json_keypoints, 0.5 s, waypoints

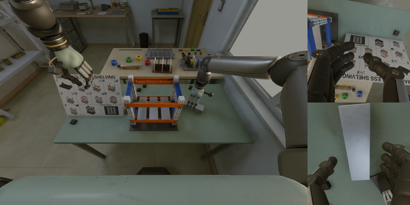R 616 -289 816, 0 -1 -100, -89 45 0, 85, tips 0 -52 144, 23 51 146, 0 51 146, -23 51 147. L 473 300 1120, 0 1 -100, -6 100 1, 17, tips 0 18 145, 23 -17 146, 0 -16 146, -23 -16 147. Base. Head 0 52. Camera 131 0 1417, 62 0 -79, 0 -100 0
{"right": {"points": [616.0, -288.0, 935.9, 662.5, -312.8, 815.9, 568.5, -265.0, 815.9], "thumb": [0.0, -51.9, 144.4], "index": [23.0, 51.2, 146.3], "middle": [0.0, 51.2, 146.2], "ring": [-23.0, 51.2, 146.5]}, "left": {"points": [472.3, 298.9, 1240.4, 471.6, 318.1, 1120.5, 473.8, 281.5, 1120.3], "thumb": [0.0, 18.1, 144.7], "index": [23.0, -16.5, 146.1], "middle": [0.0, -16.2, 146.4], "ring": [-23.0, -16.3, 146.7]}, "base": [0.0, 0.0, 0.000], "head": [-0.001, 0.901]}

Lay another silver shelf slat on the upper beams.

{"right": {"points": [618.0, -287.3, 909.8, 651.6, -305.5, 789.9, 583.6, -271.0, 789.8], "thumb": [0.0, -40.5, 144.4], "index": [23.0, 32.8, 146.2], "middle": [0.0, 32.5, 146.2], "ring": [-23.0, 33.4, 146.5]}, "left": {"points": [472.8, 301.1, 1241.0, 472.3, 317.9, 1120.8, 474.4, 282.7, 1121.1], "thumb": [0.0, 18.2, 144.7], "index": [23.0, -15.5, 146.2], "middle": [0.0, -16.4, 146.4], "ring": [-23.0, -15.6, 146.4]}, "base": [0.1, 0.1, 0.000]}
